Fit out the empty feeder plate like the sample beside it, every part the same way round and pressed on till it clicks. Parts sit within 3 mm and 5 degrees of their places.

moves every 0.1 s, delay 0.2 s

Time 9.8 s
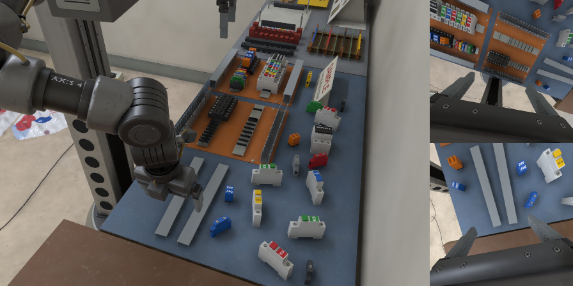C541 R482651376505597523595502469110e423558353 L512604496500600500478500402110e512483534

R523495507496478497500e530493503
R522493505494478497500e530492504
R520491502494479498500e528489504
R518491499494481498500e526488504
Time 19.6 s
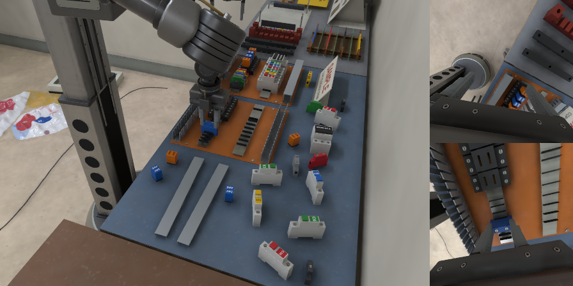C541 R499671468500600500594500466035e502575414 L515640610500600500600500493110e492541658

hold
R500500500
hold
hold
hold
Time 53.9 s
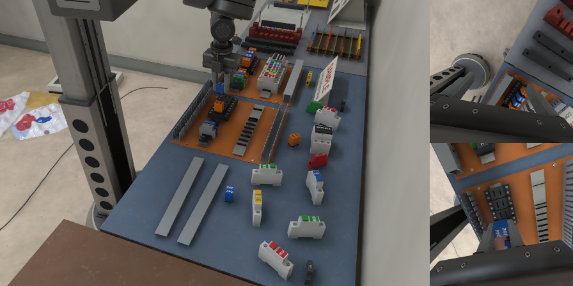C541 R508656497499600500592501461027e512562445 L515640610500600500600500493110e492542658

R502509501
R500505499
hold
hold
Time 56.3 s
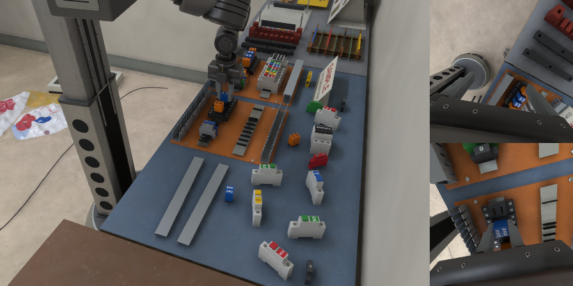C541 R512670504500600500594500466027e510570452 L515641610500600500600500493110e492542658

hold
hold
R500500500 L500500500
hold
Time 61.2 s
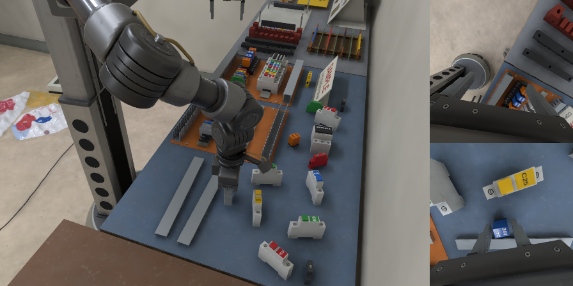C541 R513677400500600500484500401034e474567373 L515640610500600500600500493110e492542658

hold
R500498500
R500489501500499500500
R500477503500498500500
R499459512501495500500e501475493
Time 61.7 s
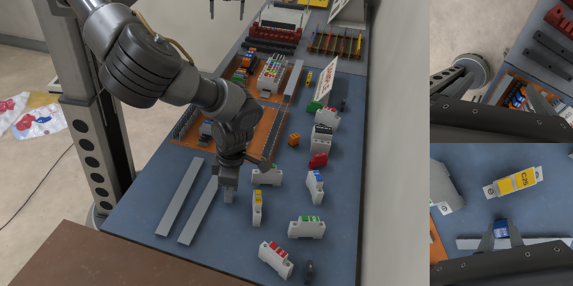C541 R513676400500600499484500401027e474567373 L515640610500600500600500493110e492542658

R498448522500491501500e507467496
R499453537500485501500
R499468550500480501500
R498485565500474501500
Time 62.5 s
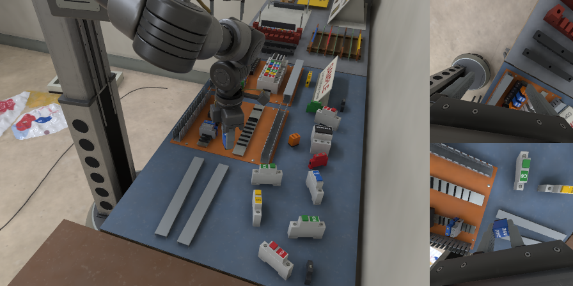C541 R512654431500600500530500404027e486556380 L515640610500600500600500493110e492542658

R497500587500465501500e541507576
R497500583500466500500e533506576
R497500579501467500500e525505575
R497500568501472500500e517503566
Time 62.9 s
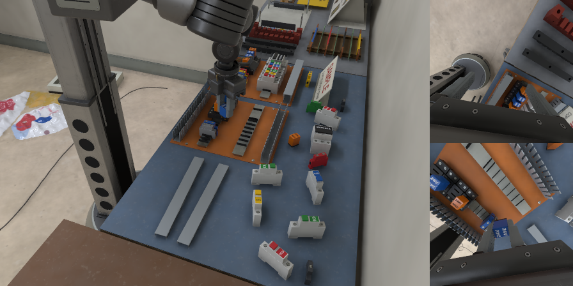C541 R511654465500600500570500429027e505559407 L515640610500600500600500493110e492542658

R499500555500477500500e511500556
R499504540500484499500e505504541
R499509527501489499500e501508528
R499521514501494500500e498515515
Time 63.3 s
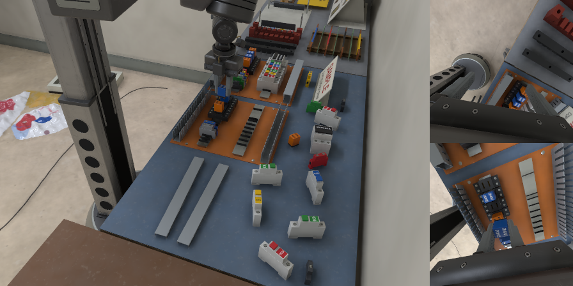C541 R509654491500600499591500459027e512560434 L515640610500600500600500493110e492542658

R500530505e496520509
R500527500
R500517499
R500508499
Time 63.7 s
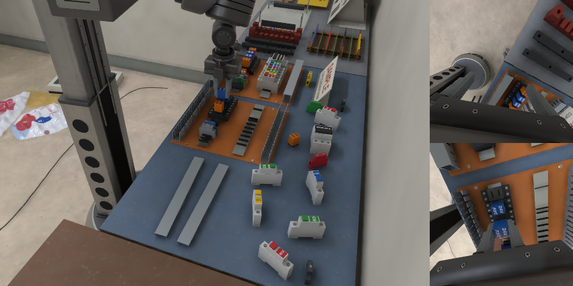C541 R509662497500600500594500466027e512565443 L515640610500600500600500493110e492542658

R500504500
hold
hold
hold
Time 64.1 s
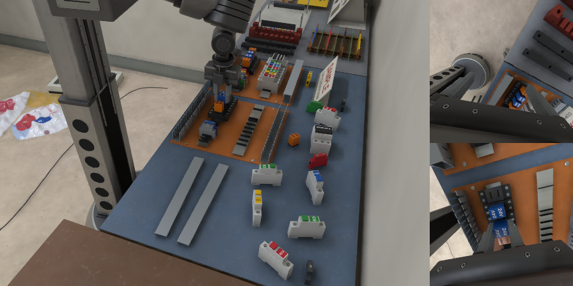C541 R509667496500600500594500466027e511569443 L515640610500600500600500493110e492542658

R500503499497500501500
R500506499495500501500
R499506500495500501500
R500504501
R502502504
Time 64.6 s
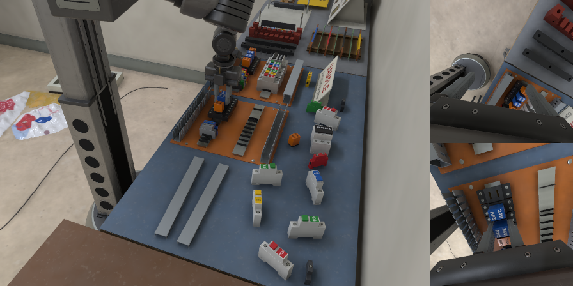C541 R509668496499600496594500466027e511569446 L515640610500600500600500493110e492542658

R503502507501500500500
R502503506504500499500
R501504503506500497500
R500509501506500497500
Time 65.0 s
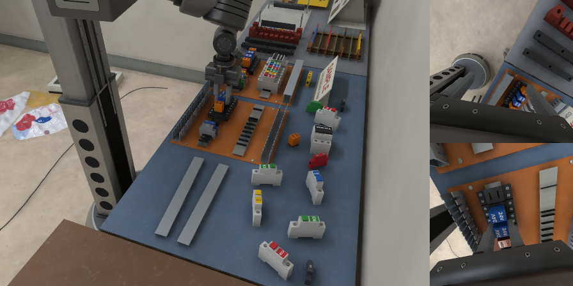C541 R509669497498600494594500466027e510570449 L515640610500600500600500492110e492542658

R500513499
R500516499
R500518499
hold
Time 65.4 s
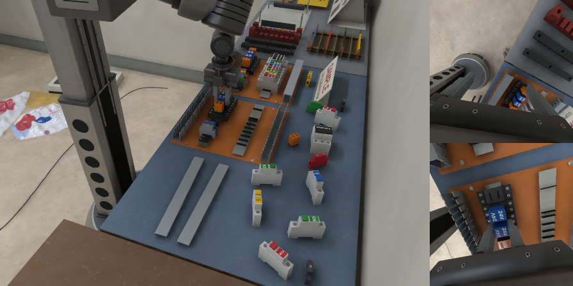C541 R509669497501600499594499466027e510570445 L515640610500600500600500493110e492542658

R500513499
R500506499
R500500499
R500498499
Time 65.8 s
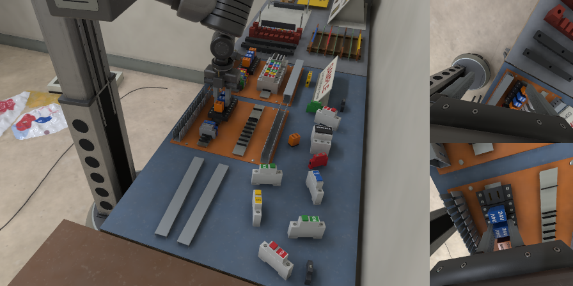C541 R509670497501600500594499466027e510571444 L514640610500600500600500493110e492542658

hold
hold
R499499500
hold
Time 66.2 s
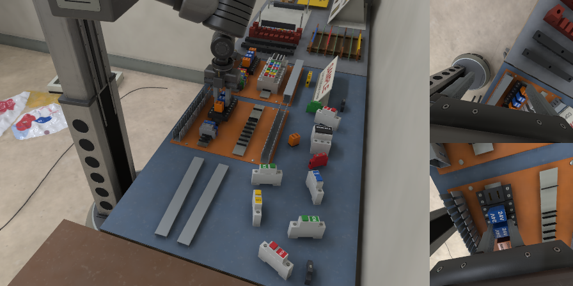C541 R509670497501600500594499466027e510571444 L515640610500600500600500493110e492542658

hold
hold
hold
hold
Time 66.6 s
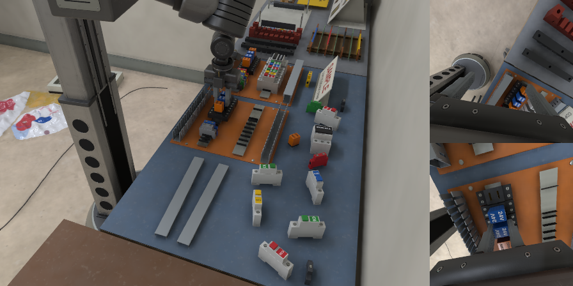C541 R509670497501600500594499466027e510571444 L515640610500600500600500493110e492542658

hold
hold
R499500500500500500512
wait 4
R501498499
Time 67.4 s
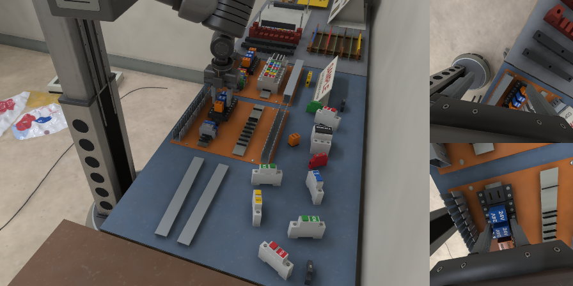C541 R509670497501600500594499466039e510571444 L515640610500600500600500493110e492542658

R501494499
R501485499
R500473500500500500522
R501472496
R503482490500499500500
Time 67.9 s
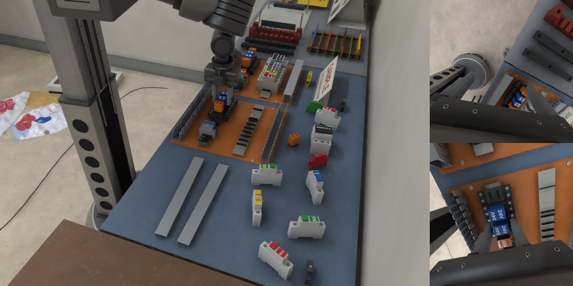C541 R509669496501600500594499466039e510570443 L515640610500600500600500493110e492542658

R507494478500498501500
R512498467500496501500
R517499452500495500500
R521500439500494500500e492487447
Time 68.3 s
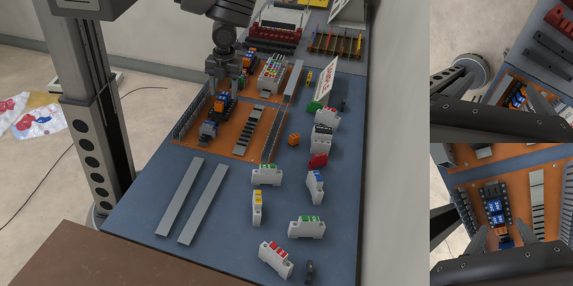C541 R511660493500600500595499467061e512564439 L515640610500600500600500493110e492542658

R525500429500493500500e488483441
R527499423500492500500e484482441
R529498419500491500500e480483443
R529498418500491500500e478485448
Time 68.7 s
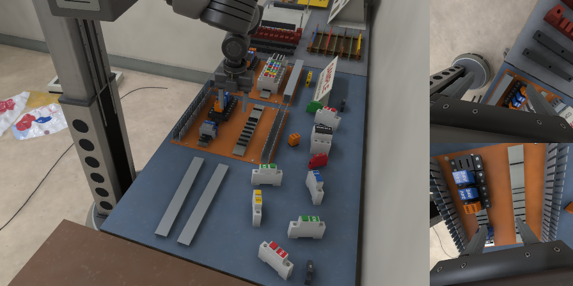C541 R519660471500600500597500475061e509560420 L515640610500600500600500493110e492542658

R528498421500491500500e479486457
R525498428500492500500e483489468
R522497438500493500500e486489477
R518498449500495500500
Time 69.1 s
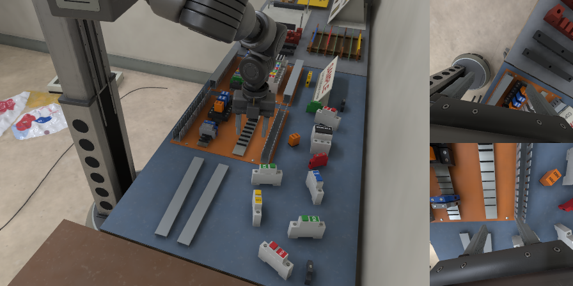C541 R530659439500600500599500487061e501554399 L515640610500600500600500493110e492542658

R513498464499496499500
R508500478
R504499489
R502500495500499500500
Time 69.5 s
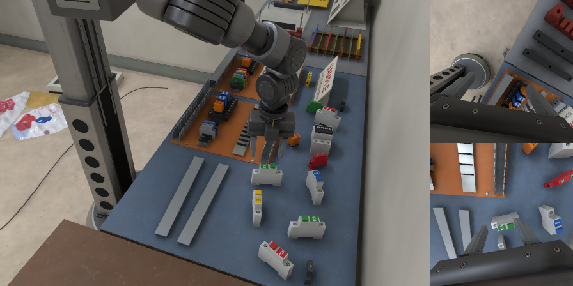C541 R538658419500600500600500494061e497551392 L515640610500600500600500493110e492542658

R501500497
R500500499
hold
hold
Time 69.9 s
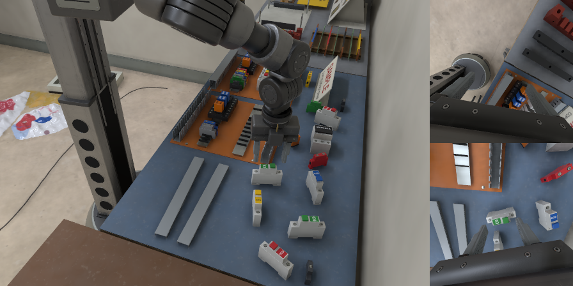C541 R539658415500600500600500496061e497551392 L515640610500600500600500493110e492542658

R500500500
R500504500
R500509500
R499518500
R500525500
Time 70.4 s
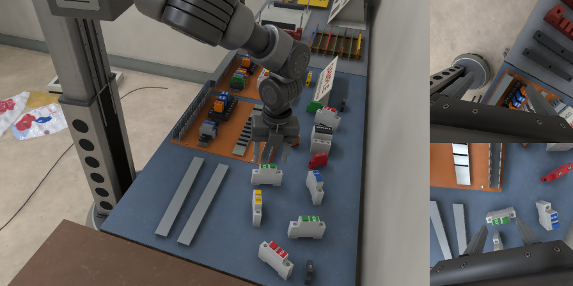C541 R539658415500600500600500496061e497551392 L515640610500600500600500493110e492542658

R499524500
R500515499500500500471
R500506500
hold
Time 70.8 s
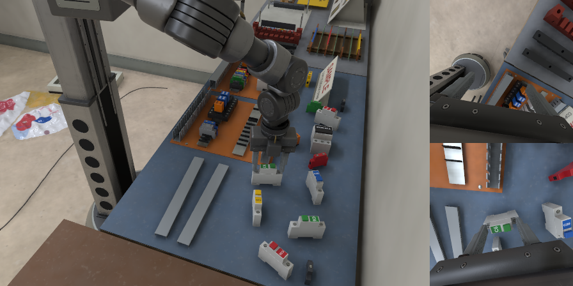C541 R539667415500600500600500496061e497557394 L515640610500600500600500493110e492542658

hold
hold
hold
R500498500500499500500
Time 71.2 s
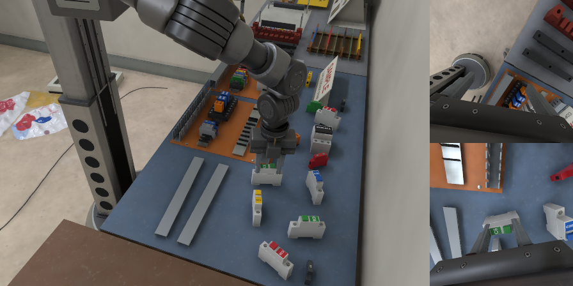C541 R539668415500600500600500496044e497558394 L515640610500600500600500493110e492542658

R500490501500498500500
R500480503500496500500
R499470509500489500500
R499467516500481500500e505470501
R498476524500470500500
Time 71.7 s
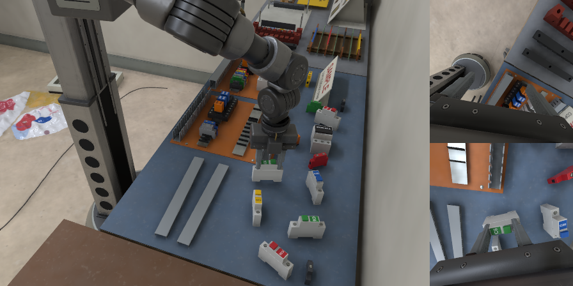C541 R539665416500600500600500499044e497556393 L515640610500600500600500493110e492542658

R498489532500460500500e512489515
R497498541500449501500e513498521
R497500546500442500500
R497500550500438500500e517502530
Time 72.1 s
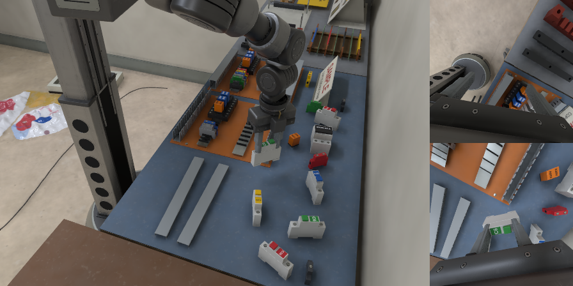C541 R538656426500600500590500543044e500547396 L515640610500600500600500493110e492542658

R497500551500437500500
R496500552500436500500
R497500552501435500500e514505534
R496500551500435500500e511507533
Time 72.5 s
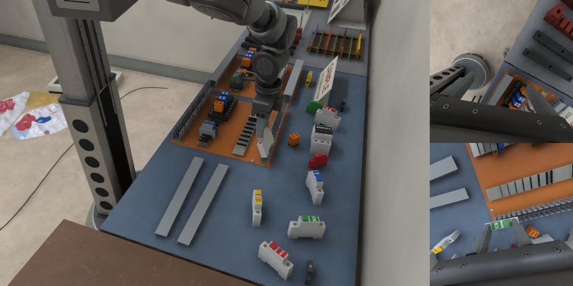C541 R537656446500600500528500596036e506547407 L515640610500600500600500493110e492542658

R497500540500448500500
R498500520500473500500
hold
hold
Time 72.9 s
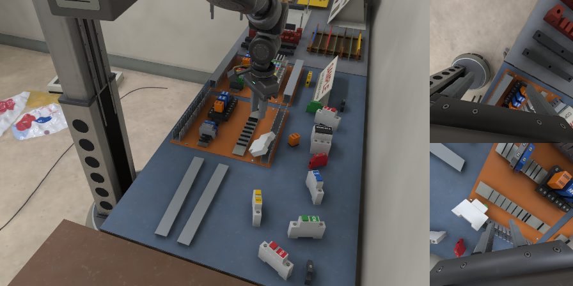C541 R535656464500600500452501588032e511548421 L515640610500600500600500493110e492542658

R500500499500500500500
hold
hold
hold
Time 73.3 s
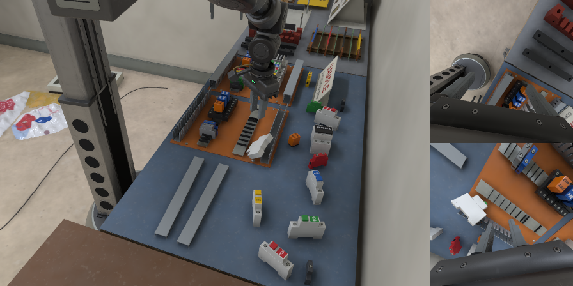C541 R535656464500600500451500587032e512548422 L515640610500600500600500493110e492542658

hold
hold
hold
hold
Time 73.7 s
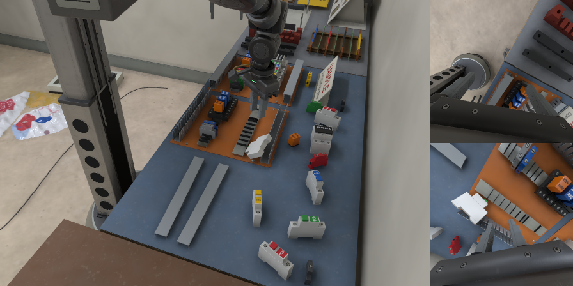C541 R535656464500600499450500587032e512548423 L515640610500600500600500493110e492542658

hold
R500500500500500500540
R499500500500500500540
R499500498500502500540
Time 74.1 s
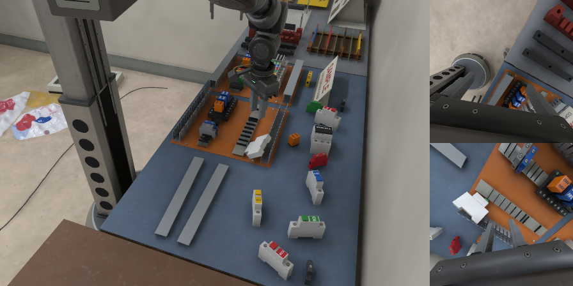C541 R535656464500600500450500587032e512548423 L515640610500600500600500493110e492542658

R499500494501507499540
R499500489502514498540
R497500482503525497527
R496500476504534497500
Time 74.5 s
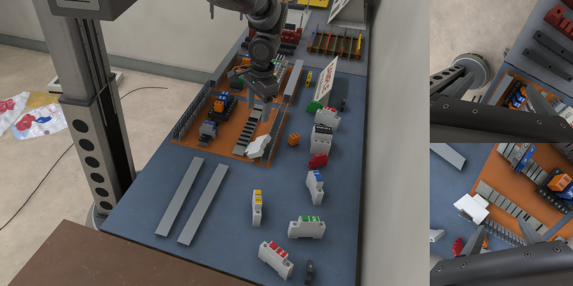C541 R535656462501600500456500590077e511548421 L515640610500600500600500493110e492542658

R496502470505541497500
R496505467506544497500
R495508469506541497500
R497509474506535498500e480511469
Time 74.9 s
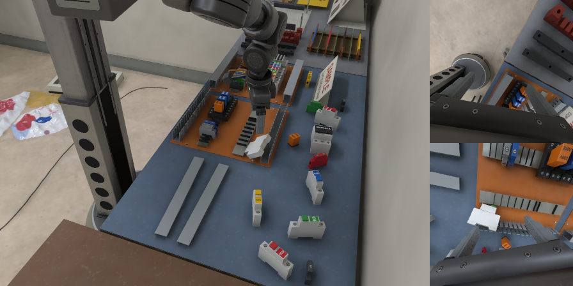C541 R534656453506600504501496600096e506551408 L515640610500600500600500493110e492542658

R498508483504524499500
R499505490502514500500
R499502496501507500500
R500501498
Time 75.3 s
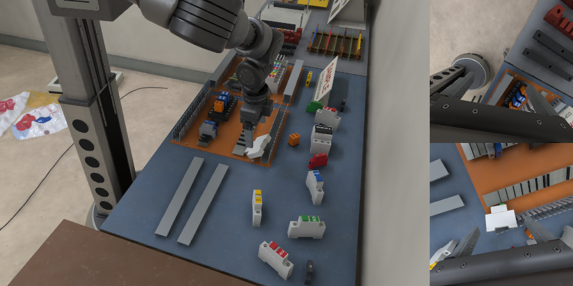C541 R533659444510599508541489591096e499556396 L515640610500600500600500493110e492542658

hold
R500500500500500499500
hold
hold
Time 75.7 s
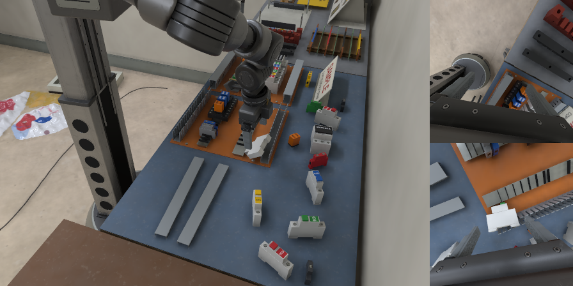C541 R533660443511599508546488588096e498557394 L515640610500600500600500493110e492542658

hold
R500507500
R501515501
R502523501
R503525502
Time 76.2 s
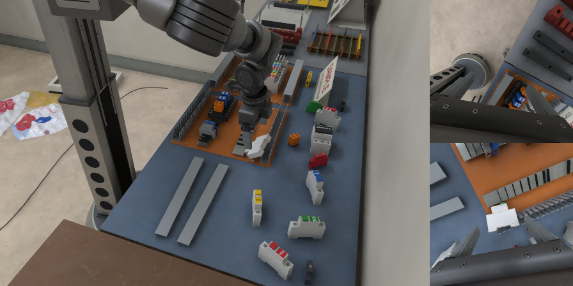C541 R533660443512599508546488588096e498557394 L515640610500600500600500493110e492542658

R503524502
R502521502499499500500
R502515502
R502510501500500500500
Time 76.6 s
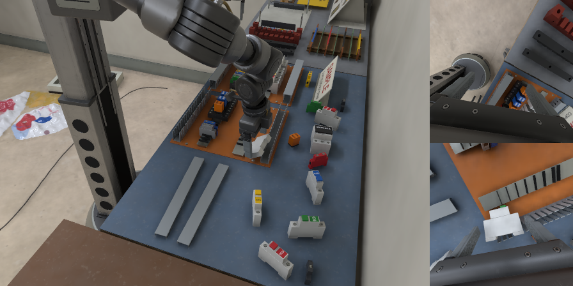C541 R534670444511599508546488588096e498564397 L515640610500600500600500493110e492542658

R500506500
hold
R500500500
R500499500500500500471
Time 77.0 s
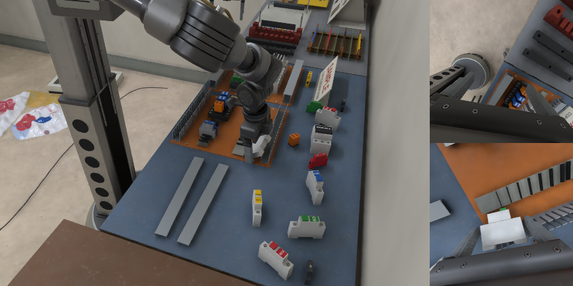C541 R534675444511599507546488588096e498567400 L515640610500600500600500493110e492542658

hold
hold
hold
hold
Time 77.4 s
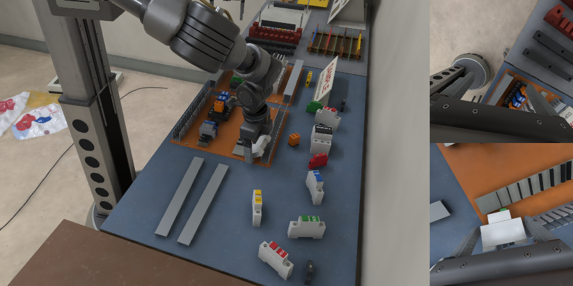C541 R534675444511599508546488588095e498567400 L515640610500600500600500493110e492542658

hold
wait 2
R500498500 L500499495500500500460
R500494500 L501499488500500500460
R500485500 L503498476500500500460e522503487
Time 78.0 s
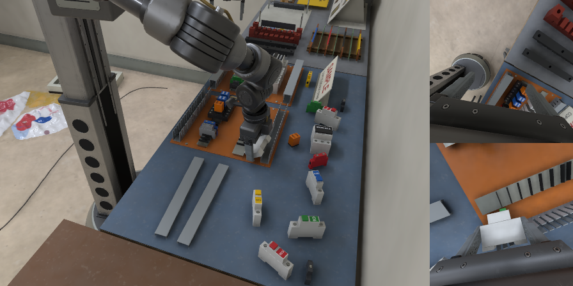C541 R534675444511599507546488588080e498567400 L515640610500600500600500493110e492542658

R500476499 L504497463499500500460e533503480
R500465500501501501500 L505495448497501500471e544500469
R500459501503502502500 L507493436494502500500
R499455504507505503500e497472486 L508492425490502500500
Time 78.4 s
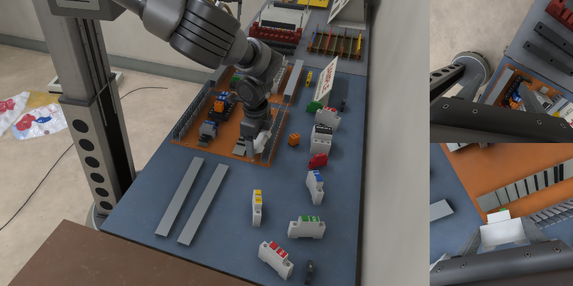C541 R534670444511599507546488588080e498564398 L516640602500600500600500493071e500542653

R497455507511508505500e492475482 L508492418486502501500
R495456511517512508500e486480477 L508491414483503501500
R494460514522516510500e480490473 L508490414480504500500
R495468517527520512500e476503472 L508490414478505500500
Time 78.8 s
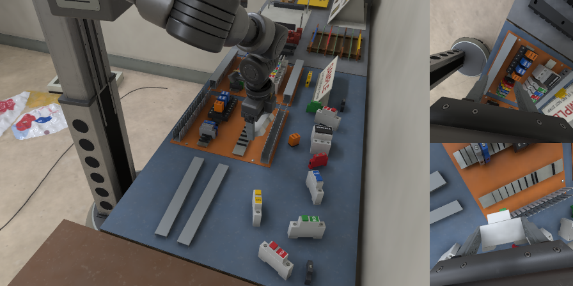C541 R534653446508599515552483584080e497553392 L519637574500599488600499490056e518542637

R494476520531522513500e472516472 L509489414478505500500
R494485521533523514500 L510489413477504500500
R495490520533524514500 L510489413477504500500
R496494519533524514500 L509489413477504500500e514525466
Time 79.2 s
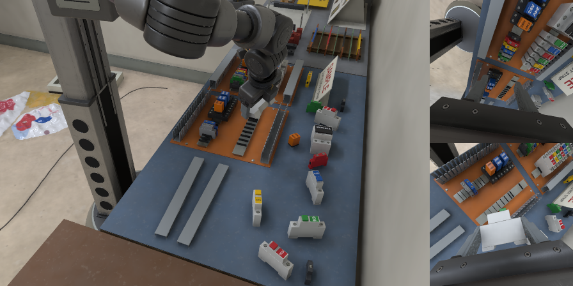C541 R532640452501589546574468559080e488553382 L523633540497592462599496485056e529546624

R497494518533524514500 L509488416477505500500
R498495517532523513500 L509488420478504500500
R498495514529521512500 L509489428480503500500
R499496512524517510500 L508490440484503500500
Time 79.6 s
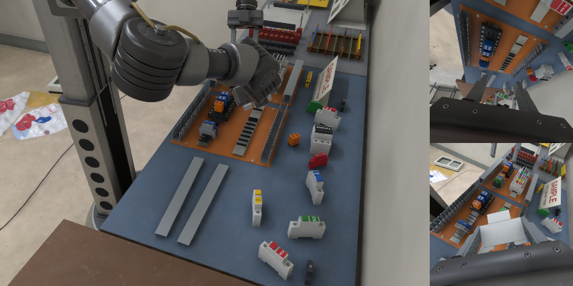C541 R530636460507562578593468517080e475567374 L526629506494577437598492480056e535555609

R499497509519514508500 L507493454487502500500
R500498506513509505500 L505495470491501499500
R499499504507506503500 L503498483494501499500
R500499503503503501500 L502498492
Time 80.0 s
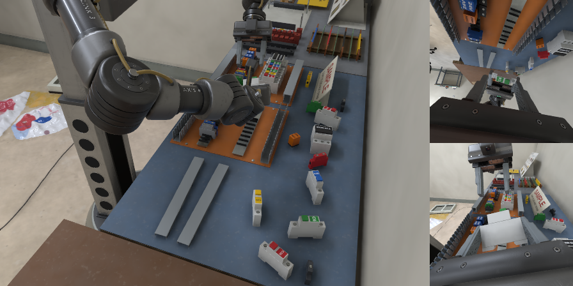C541 R530634464519537591597481488080e464581373 L529626483490563423597488478056e537565596

L501499497498500500500
R500499500
L501500500
hold
